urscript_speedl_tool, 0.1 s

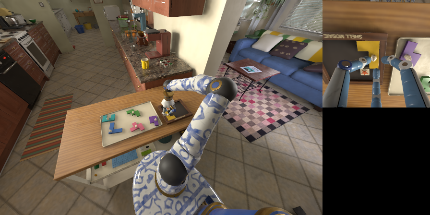R 47 645 541, 0 100 0, -100 0 9, 29, tips 0 -23 146, 19 11 147, -19 11 146. Base. Camera 713, 0 74 68, 100 0 0

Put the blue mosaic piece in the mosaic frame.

speedl(in_tool([0.079, 0.200, -0.076, 0.00, 0.00, -0.73]), a=5)
rq_move(203)
set_thumb([0.000, 0.000, 0.000])
set_index([0.000, 0.000, 0.000])
set_middle([0.000, 0.000, 0.000])
set_base([0.000, 0.000, 0.00])
